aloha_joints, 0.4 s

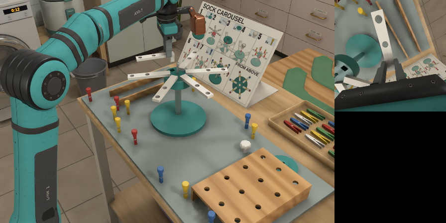R joints -42 11 79 0 89 43, 594 477 207, 0 1 -100, 3 100 1, 22. Camera 297 -625 807, 20 77 -61, 96 -27 -3
[-0.730, 0.199, 1.381, 0.001, 1.551, 0.757, 0.20]

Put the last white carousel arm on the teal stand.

[-0.671, 0.112, 1.415, -0.003, 1.612, 1.461, 0.00]
